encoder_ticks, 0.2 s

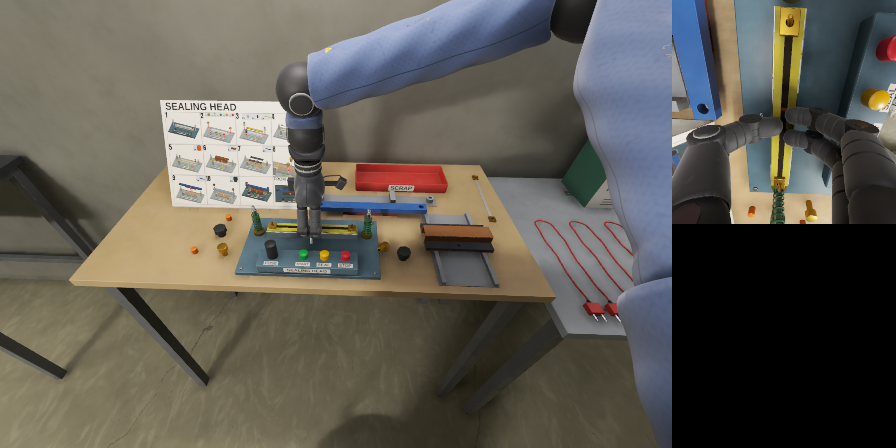R joints 111 18 -113 109 -68 14 6, 690 15 38, 0 0 -100, -99 12 0, 1, tips 0 -13 158, 15 10 160, -15 10 160. Torso joints 603. Base. Head -4 43. Camera 139 -9 574, 72 -5 -69, -7 -100 0
3310,2256,762,3286,1270,2204,2114,1,0,-13,158,15,10,160,-15,10,160,603,0,0,2048,2002,2542

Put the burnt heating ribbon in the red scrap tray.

3314,2257,765,3286,1267,2208,2114,0,0,-10,156,15,7,159,-15,8,159,603,0,0,2048,2002,2542
